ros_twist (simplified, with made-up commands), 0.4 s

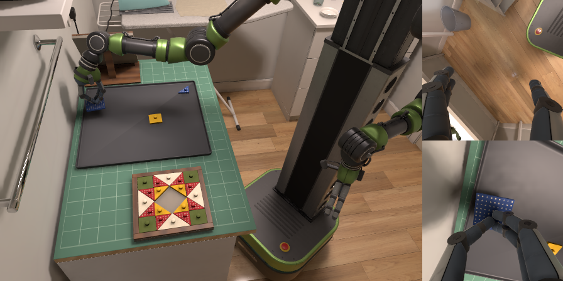R 604 -618 74, 0 0 -100, -100 9 0, 0, tips 0 -6 145, 12 8 147, -12 5 146. L 213 239 21, 36 24 -90, -89 -20 -41, 126, tips 0 75 145, 12 -74 147, -12 -74 147. Base. Camera 895 369 870, -47 -50 -73, -76 64 5

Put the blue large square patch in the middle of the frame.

right_twist: {linear: {x: 0.001, y: 0.062, z: 0.024}, angular: {x: 0.00, y: 0.00, z: 0.04}}
right_gripper: {position: 0.000}
right_thumb: {thumb_x: 0.000, thumb_y: 0.000, thumb_z: 0.000}
right_index: {index_x: 0.000, index_y: 0.000, index_z: 0.000}
right_middle: {middle_x: 0.000, middle_y: 0.000, middle_z: 0.000}
left_twist: {linear: {x: 0.000, y: 0.000, z: 0.000}, angular: {x: 0.00, y: 0.00, z: 0.00}}
left_gripper: {position: 0.126}
left_thumb: {thumb_x: 0.000, thumb_y: 0.000, thumb_z: 0.000}
left_index: {index_x: 0.000, index_y: 0.000, index_z: 0.000}
left_middle: {middle_x: 0.000, middle_y: 0.000, middle_z: 0.000}
cmd_vel: {linear: {x: 0.000, y: 0.000}, angular: {z: 0.000}}
